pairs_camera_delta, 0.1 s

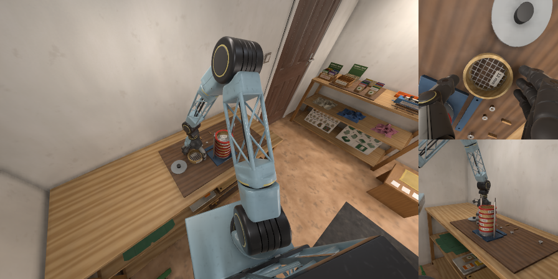R -102 103 1014, 1 67 74, -87 -36 33, 125, tips 0 -76 175, 30 73 178, 0 73 178, -30 73 178. Head -17 48. Camera 884, 0 -67 -74

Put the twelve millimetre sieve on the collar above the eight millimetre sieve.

position x=+0 y=+8 z=+9 rotation rx=+0.1 ry=+0.0 rz=+0.1 grip=+1 thumb thumb_x=+0 thumb_y=+0 thumb_z=+0 index index_x=+0 index_y=+0 index_z=+0 middle middle_x=+0 middle_y=+0 middle_z=+0 ring ring_x=+0 ring_y=+1 ring_z=+0
